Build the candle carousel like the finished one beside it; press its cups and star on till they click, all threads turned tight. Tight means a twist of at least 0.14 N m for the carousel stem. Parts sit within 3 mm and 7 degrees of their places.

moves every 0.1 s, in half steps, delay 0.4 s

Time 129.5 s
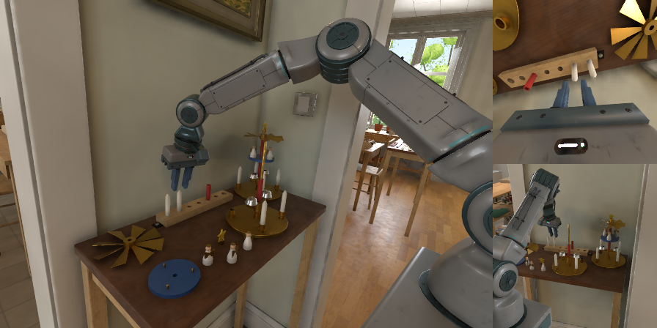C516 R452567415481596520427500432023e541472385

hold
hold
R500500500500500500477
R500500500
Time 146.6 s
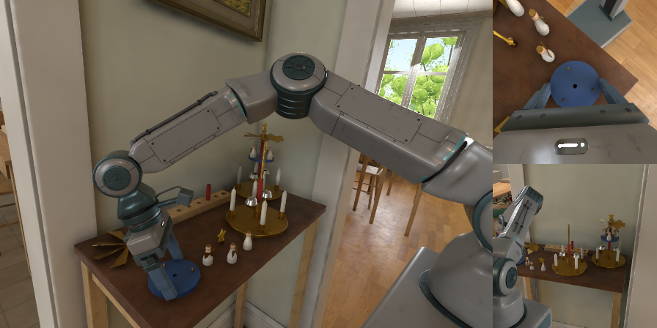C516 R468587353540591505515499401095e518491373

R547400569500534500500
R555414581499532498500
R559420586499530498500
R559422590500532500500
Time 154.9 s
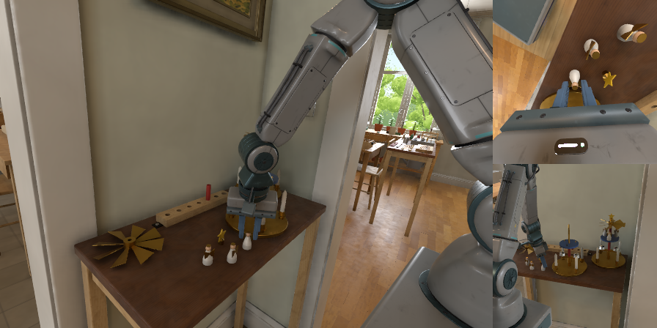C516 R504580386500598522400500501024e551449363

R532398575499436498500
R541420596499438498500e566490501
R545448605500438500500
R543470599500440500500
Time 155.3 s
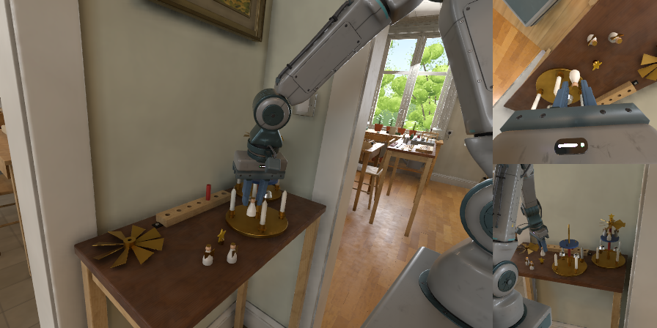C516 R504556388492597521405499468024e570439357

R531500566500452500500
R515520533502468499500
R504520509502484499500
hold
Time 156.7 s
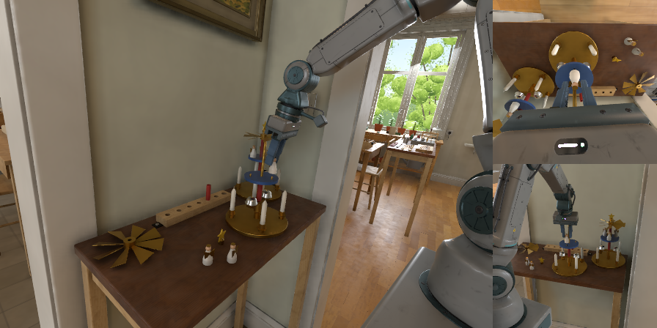C516 R515541414481597511448500415024e588438363

R500514500
R500510500
hold
hold
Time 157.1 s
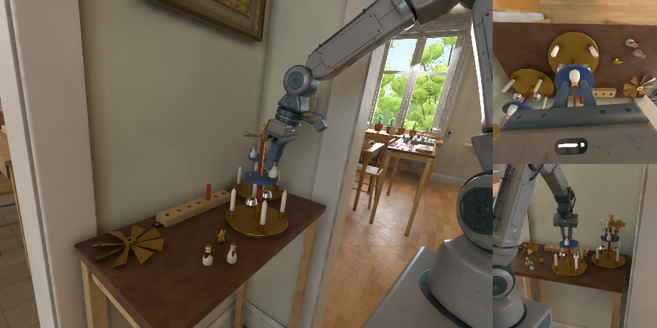C516 R516544414481597511448500414024e587439365

hold
R500498500500500500510
hold
R500500500
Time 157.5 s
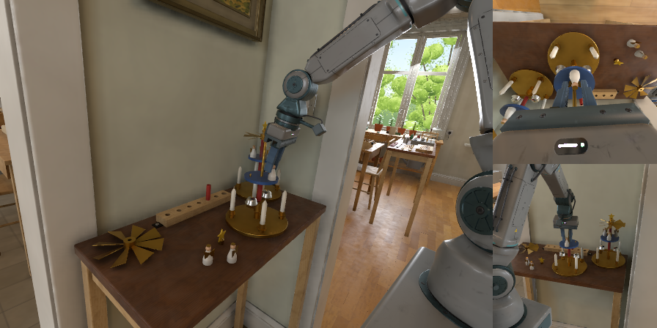C516 R515546414481597511448500414024e587439366

hold
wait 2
R500470500500502500500
R500436500500504500500
R499398498500508500500
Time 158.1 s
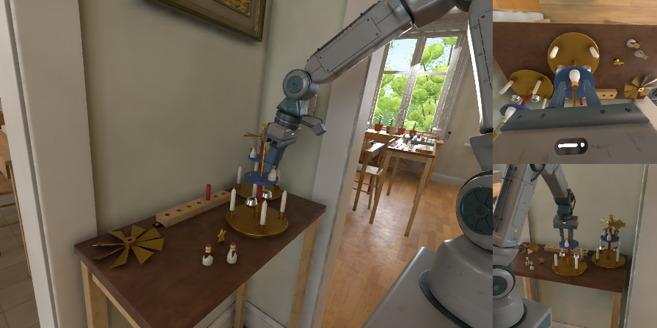C516 R515545414481597511448500414034e587439366

R493386490500512500503
R474420462500518500500
R453474431500522500500
R437532415500520500500
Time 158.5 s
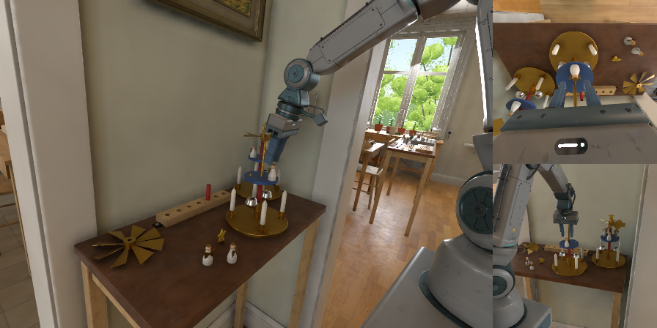C516 R515537414481597512447500415034e588438362

R437568415500518500500e473508521
R440584415500514500500
R441586414498514501500
R440584412498514501500
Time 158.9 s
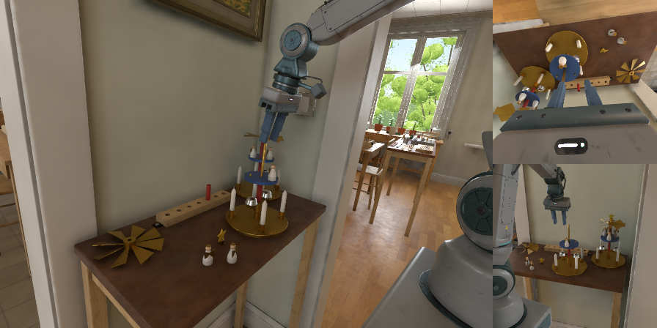C516 R511524407482597514438500422037e587434350

R440584412500516500500
R441586417500516500500
R446592421500516500500
R456598436501514502500
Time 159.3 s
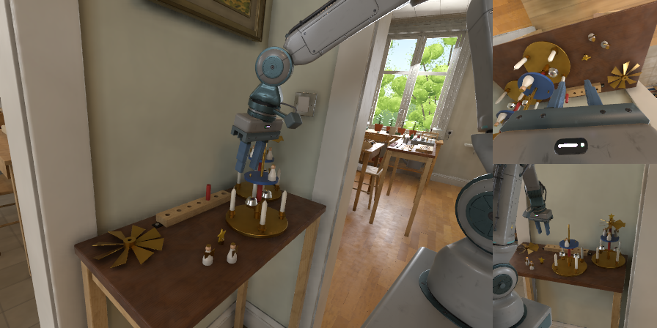C516 R497541387484598516428500430037e579437356

R468598454501514502500
R483578475498512501500
R493554490e460526508
R499526498e483512507
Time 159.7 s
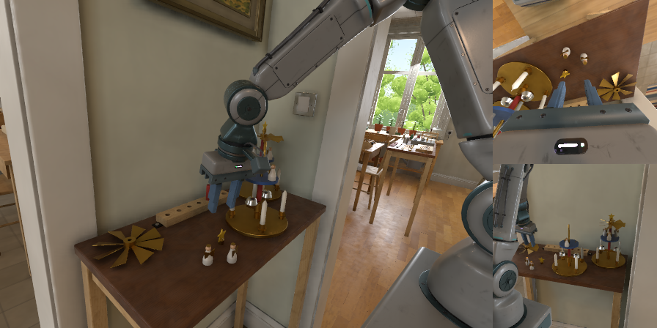C516 R485560371487598517421500438037e562443360

Re495504503
hold
hold
hold
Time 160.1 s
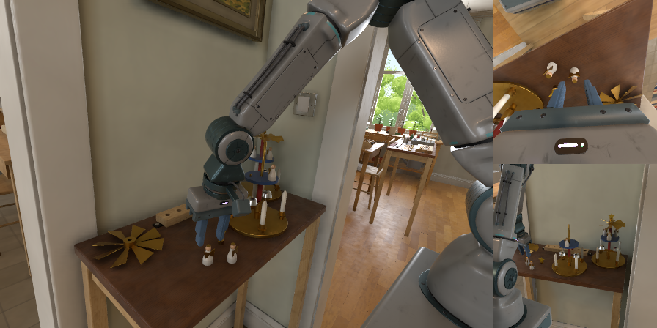C516 R482574366487598518418500443037e548450360

hold
R501516502500502500500
R503532501
R502538499
R502530499
R500518500
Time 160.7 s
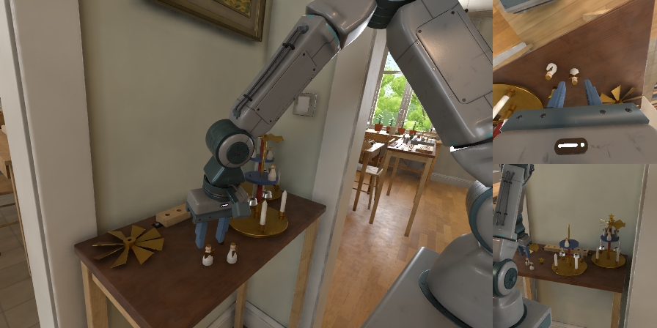C516 R482575366487598518418499443037e547451361

hold
hold
hold
R500500500500500500463
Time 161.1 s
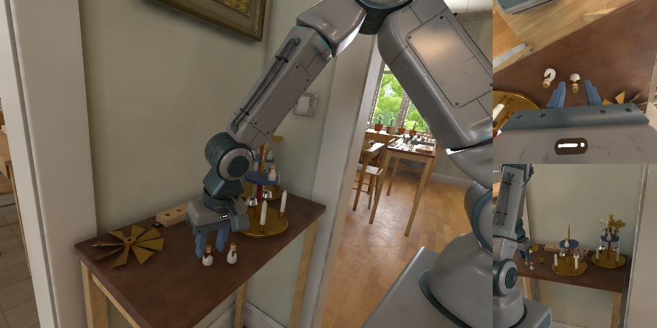C516 R482581366487598518417500444037e543453361

hold
hold
hold
hold
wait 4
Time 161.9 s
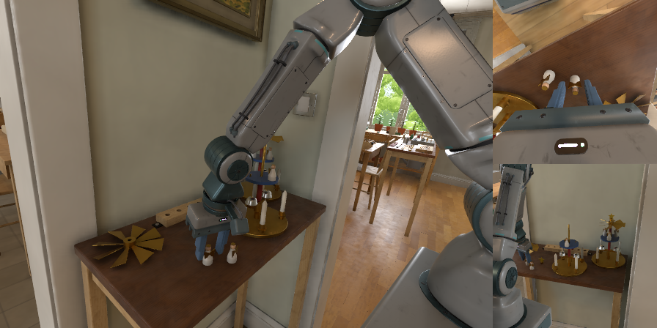C516 R482582366487598518417500444037e542454361

hold
R502476503500514500500
R501450509500532500500
R502430525500552500500
R503430544502564499500e528480495
R501442569500572500500e519492506
R501456587500574500500e507502517
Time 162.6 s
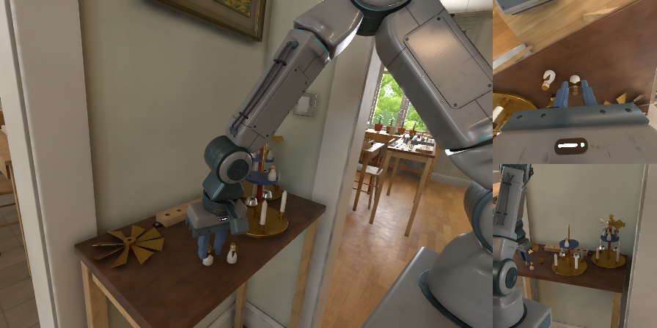C516 R482581366488598518415500447024e543453360

R501466601500574500500e497512524
R500470607502574499500e492518527
R500470607500574500500e488522532
R500470607500574500500e485526535
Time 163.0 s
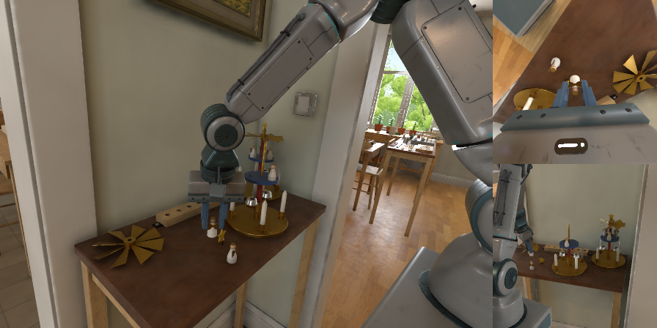C516 R483567374497598522401500486024e548449359

R500472607500574500500e482530537
R501472604502572499500e480538538
R501472601502572499500e479540541
R505470596503574501500e481542540
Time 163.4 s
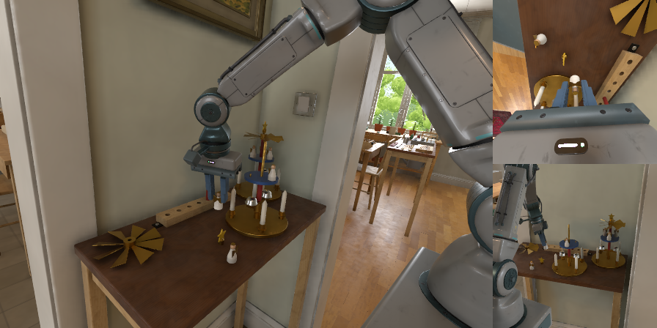C516 R483561395508598520408500538024e547452365

R521464580501574502500
R538460559500572500500
R560452532500572500500
R577448510500574500500
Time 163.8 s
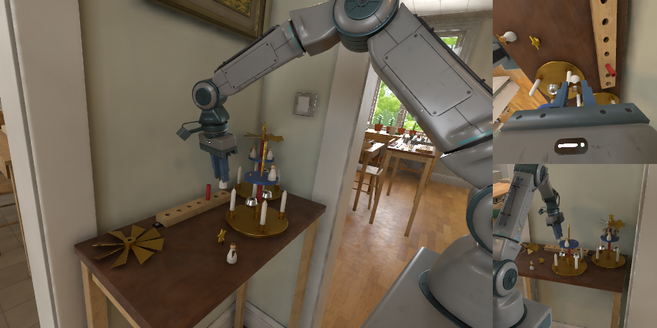C516 R482555417518598513439501579024e543460373

R587446496500574500500
R588450491500572500500
R574472491499570498500
R555494492499564498500
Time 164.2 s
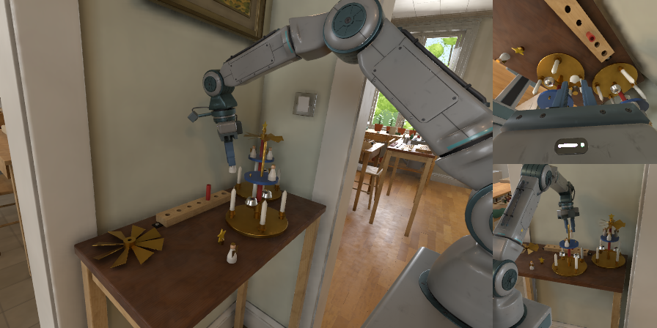C516 R488548429522598504480500598024e544463378

R531514496499548498500
R515522497500532500500
R503516498500516500500
hold
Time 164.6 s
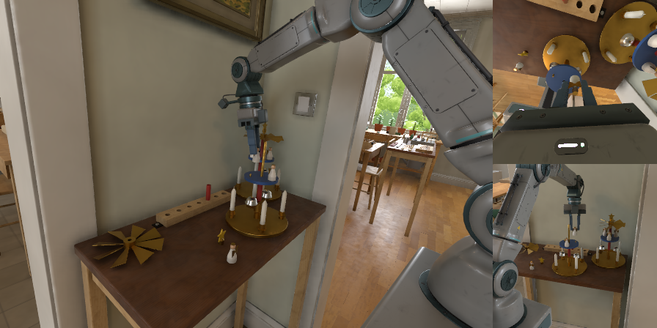C516 R505538429520598493532500595024e553453374

hold
R500500500
hold
hold
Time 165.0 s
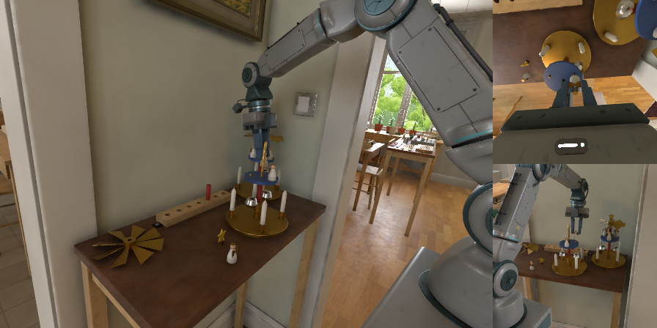C516 R511541428518597486560501580024e555453373

hold
R500508500
R500516500
R500518500e501504509
R500516500
R501514502
R500514500
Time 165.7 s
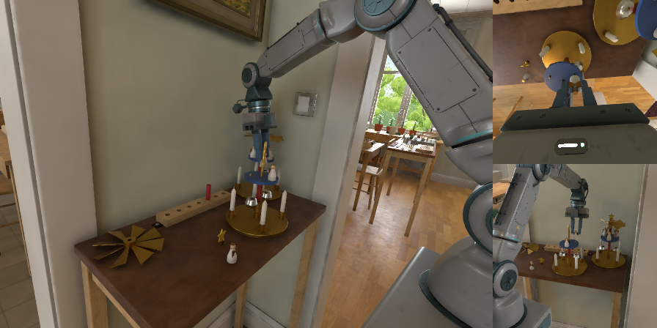C516 R510541428518597486560500580024e554453374

hold
R500504500
hold
hold
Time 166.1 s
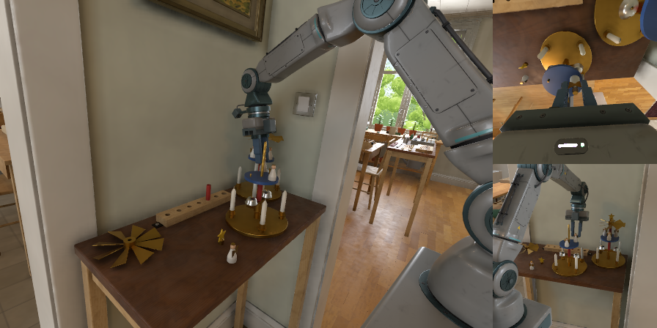C516 R511545428518597486560500580024e554454375

hold
R500500500500500500510
R500500500500500500509
hold
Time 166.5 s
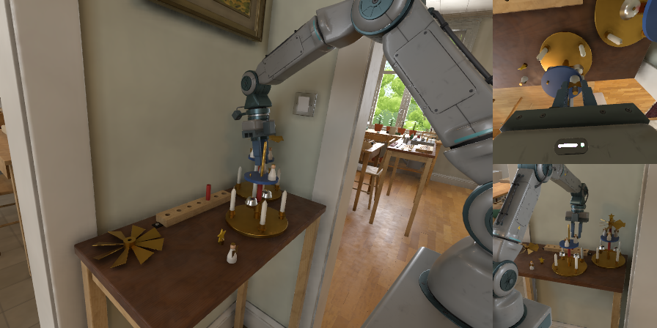C516 R510546428518597486560500580024e554454375

hold
hold
hold
R500470500
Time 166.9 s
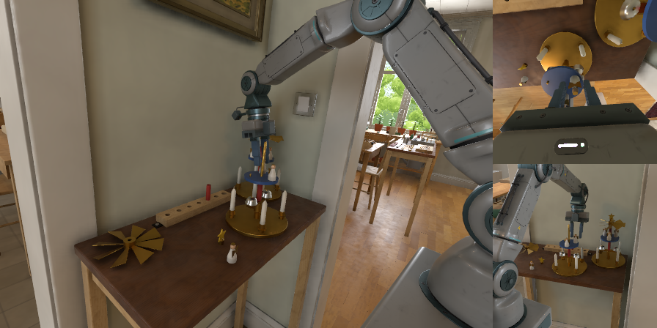C516 R510546428518597486560500580034e554454375

R496436498502500503500
R481408494507496510500
R464412486512494514503
R439472471513494515500
R427540453511494517500
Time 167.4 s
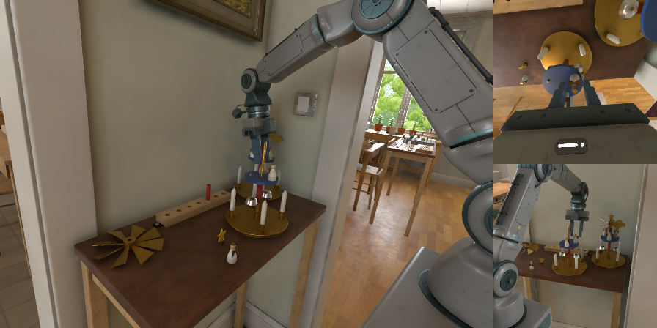C516 R510542428518597486560500580033e554454375

R437578425508494516500
R461572403509494513500e490478439
R486556384509494513500e497468415
R498546376509494513500e505466405
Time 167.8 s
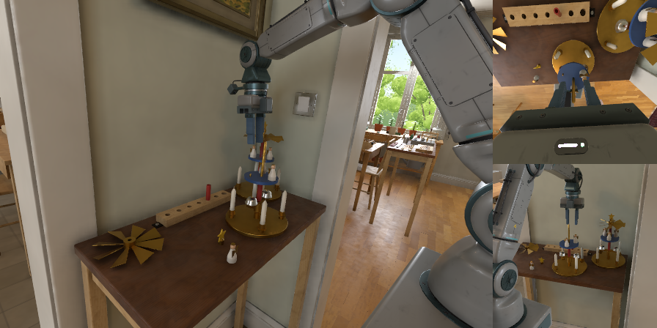C516 R502531423508599494557500582033e557448368

R505542376507496514500e512470404
R508542376507496514500e512476407
R507554382509494513500e506484421
R504570393509494513500e493496437
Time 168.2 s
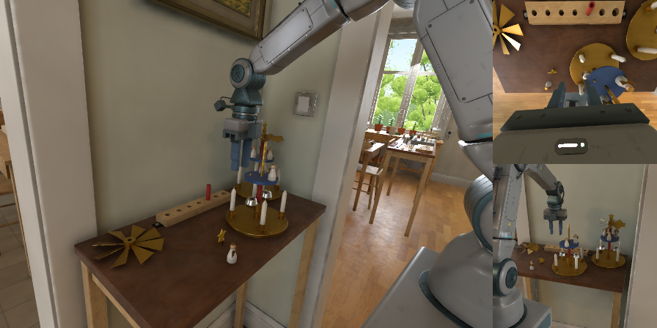C516 R494545403499600501553500585036e555445357

R503590423506494513500e469512458
R500598454506494513500e447524478
R498582482504496509500e447526497
R498554494505498507500e463520506
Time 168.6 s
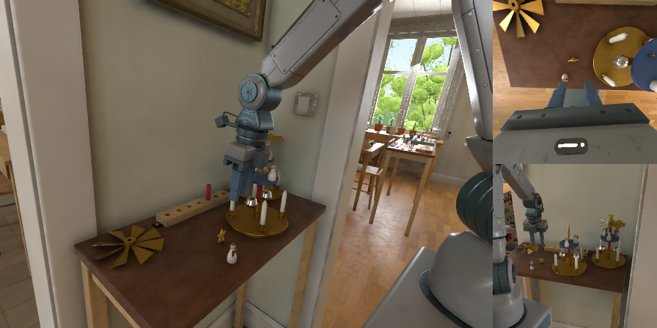C516 R496555379489599507550500586036e557440338

R500526500e483510507
Re493504505
hold
hold
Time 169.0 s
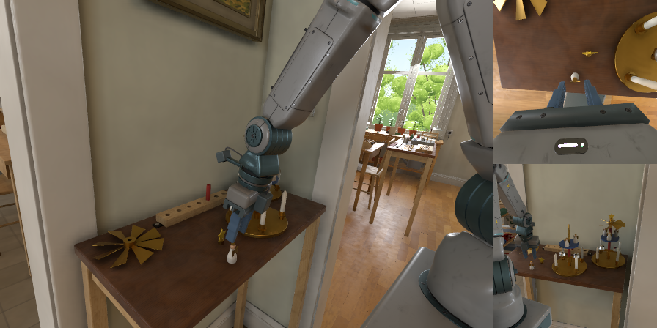C516 R496573370481598510548500588036e548443333

hold
R500516500
R500532500
R500538500
R500530500
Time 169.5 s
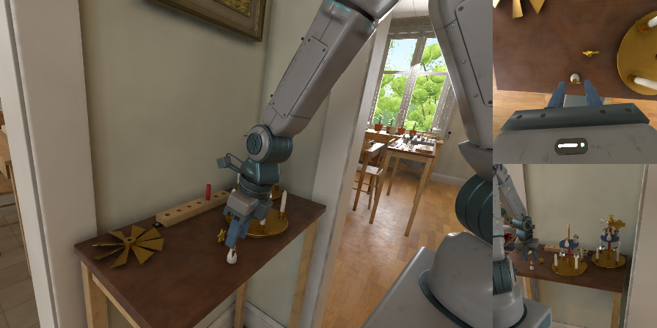C516 R496575370480597511548500588036e546445334

R500516500
hold
hold
R500500500498500501464
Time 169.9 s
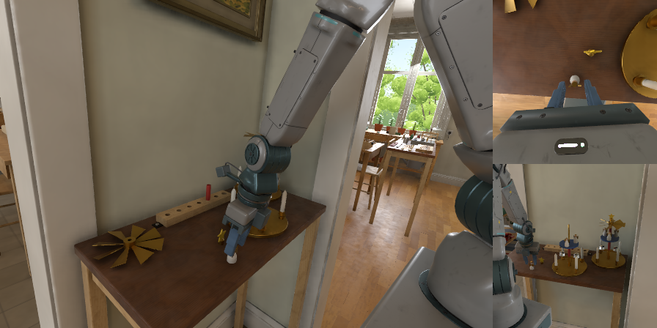C516 R496581370480597511548500588036e543447337

R500500500
R501500502500500500500
hold
hold
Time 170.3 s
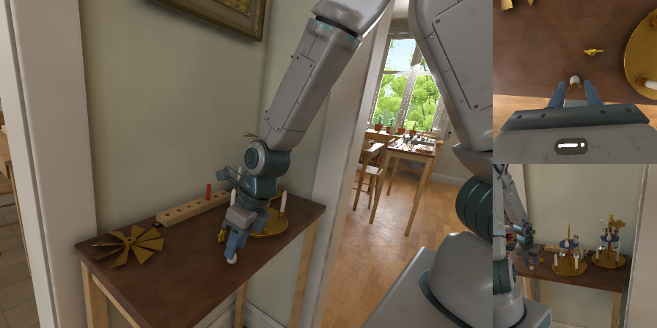C516 R496582370480597511548500588035e541448338

hold
R500480500500486500500
R500458500500470500500
R497442507500450500500
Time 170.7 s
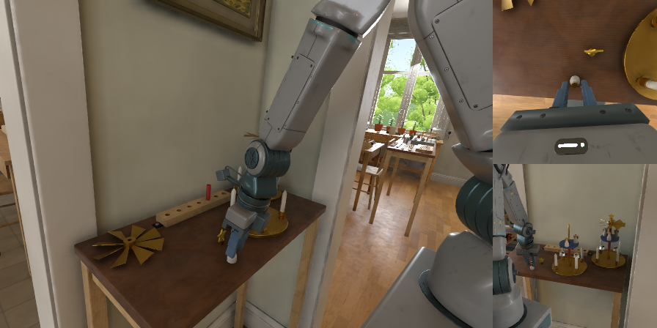C516 R496582370480597511548500588024e542448339

R496438515500436500500
R491444530500430500500
R489452544500428500500
R485464559499428498500
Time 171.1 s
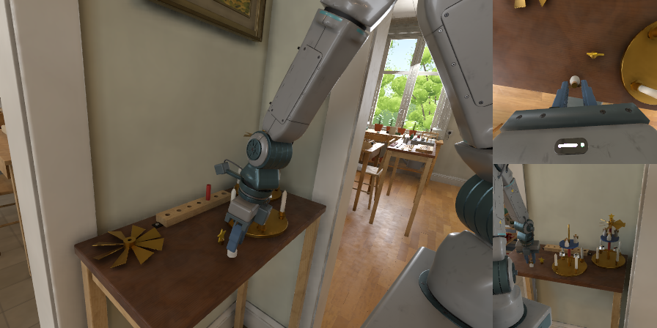C516 R496577370479597508535500594024e545446339

R483470567499428498500
R484474572498428501500
R486474572498428501500
R486474572500428500500
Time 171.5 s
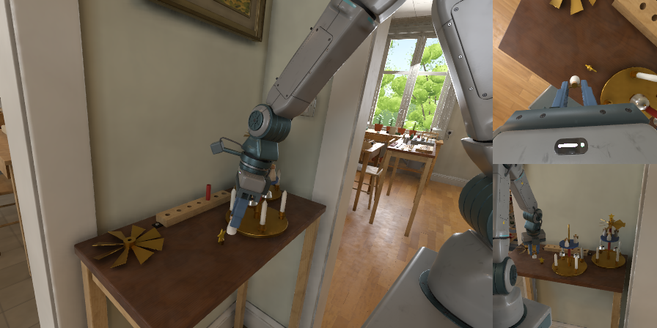C516 R494567376477597499493500600024e554442346

R485474573500428500500
R485474573501428502500
R486474572501428502500
R488474571500428500500
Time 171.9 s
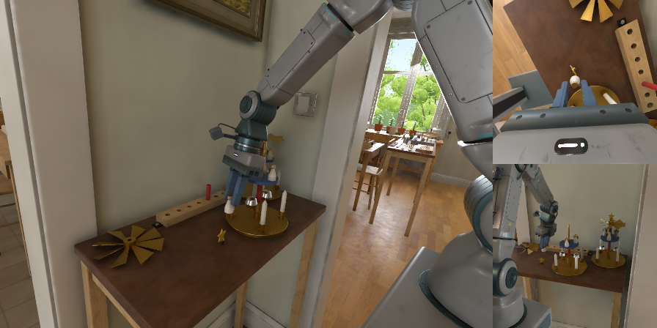C516 R491561390481597487445500583024e554445357

R492472566500428500500
R503466554500428500500
R517458539500428500500
R532450519500428500500
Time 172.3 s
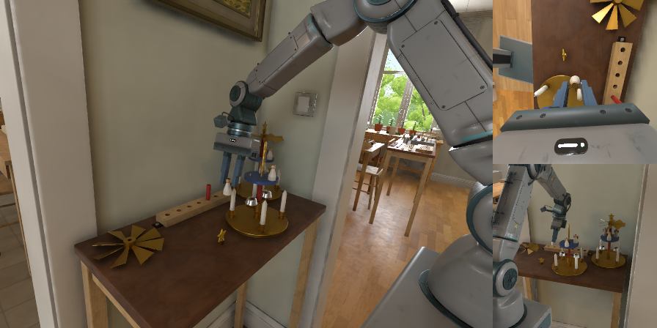C516 R488555406491597479408500540024e551451368

R544446504500428500500
R550446495500428500500
R548456492500428500500
R537480494500432500500
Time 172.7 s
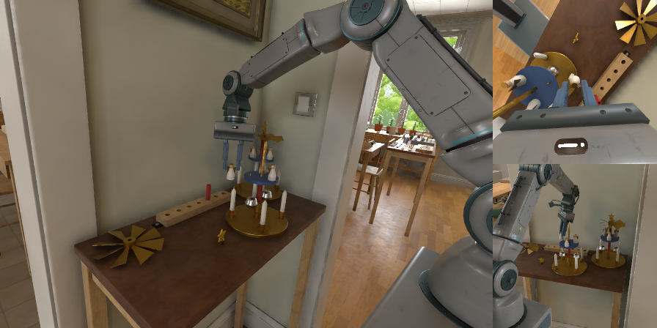C516 R489547417502597477401500490024e549457376

R527502496499438498500
R516516499499452498500
R507520500500468500500
hold
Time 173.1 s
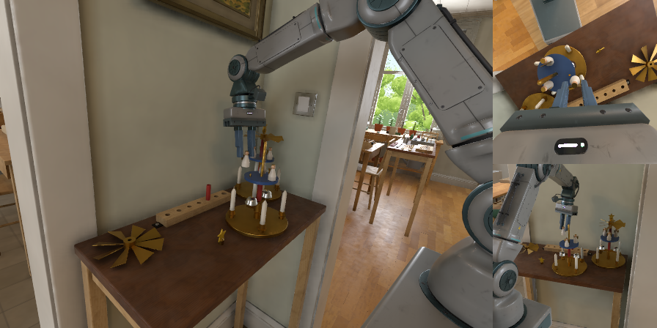C516 R498538416512598482418499443024e555453374

R500506500500496500500
hold
R500500500
hold
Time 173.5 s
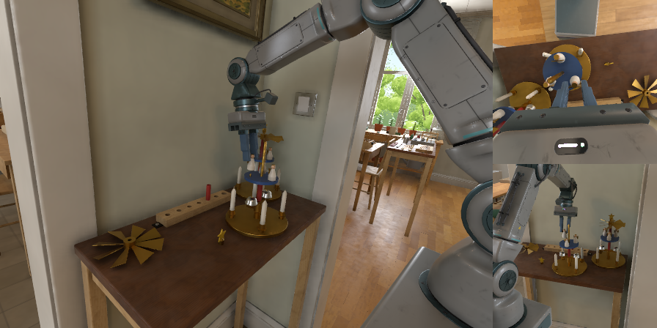C516 R501541416517597486439499421024e556452374

hold
hold
R500508500
R500514500500498500500
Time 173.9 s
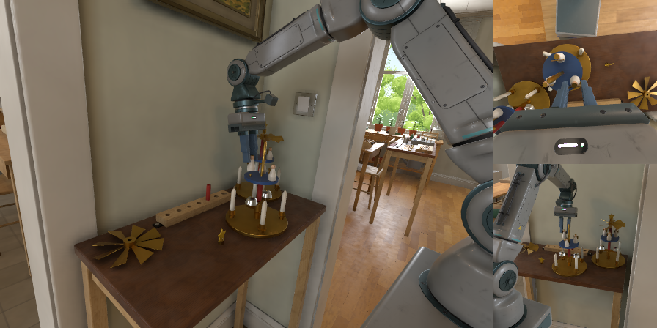C516 R501541416518597486440499420024e556452374

R500518500
R500516500
R500514500
R500514500
hold
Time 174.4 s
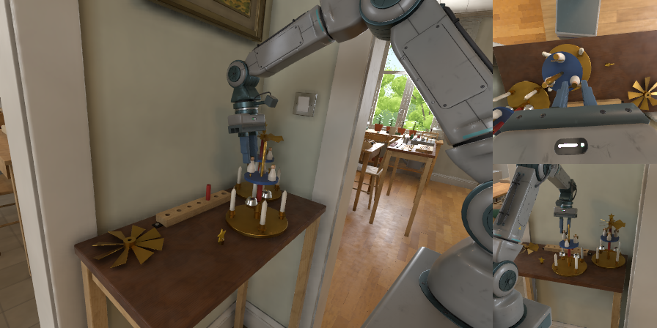C516 R501542416518597486440499420024e556452374

hold
hold
hold
hold
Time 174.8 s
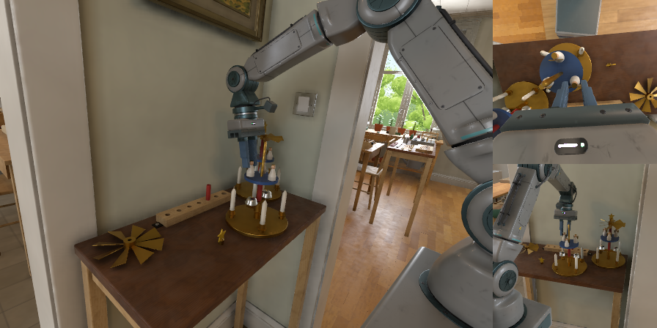C516 R501545416518597486440499420024e555453375

R500500500500500500510
R500500500500500500509
hold
hold
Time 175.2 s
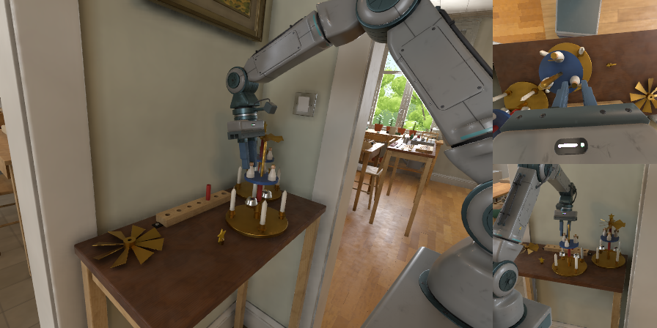C516 R501546416518597486440499420024e555453375

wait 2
R500468500501502502500
R497440502506504505500
R480438514513512515500
R460466527519520521492
R437520546521524524500
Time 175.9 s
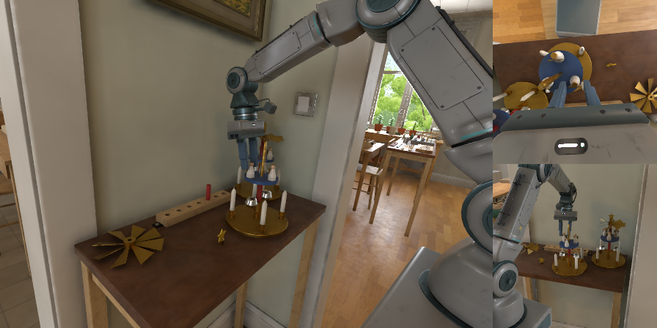C516 R501546416518597486440499420033e555453375

R423566555524524525500
R419598558523524523500
R417604556525522522500
R422600556524520520500
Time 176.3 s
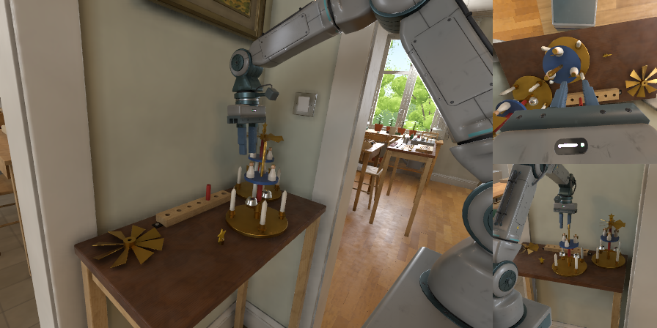C516 R497536418508599493434500425025e558449371

R428590551523518516500
R447570539518514512500
R464546525513508508500
R485522513506504505500
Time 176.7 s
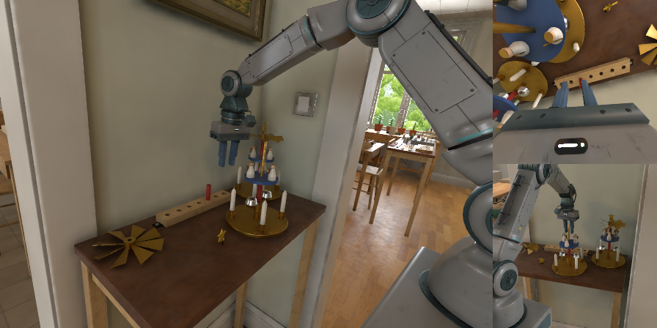C516 R482552429493599509422500437025e549457375

hold
hold
hold
hold
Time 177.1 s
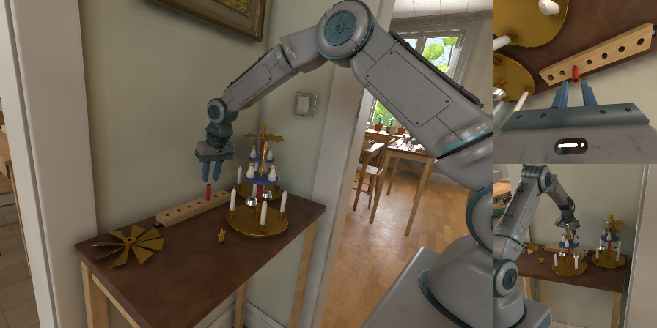C516 R470566438486597522416500445025e539466378

R500514500
R500530500
R500536500
R500528500
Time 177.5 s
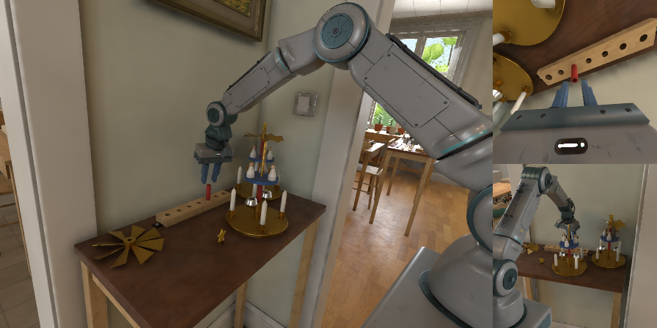C516 R470567438485596523416500446025e539467378

R502516499
hold
hold
hold
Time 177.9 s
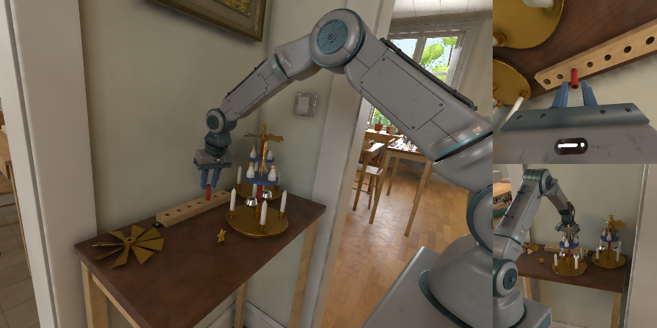C516 R469573438485596523416500446025e538469379

R500498500500500500475
hold
hold
R500500500
hold
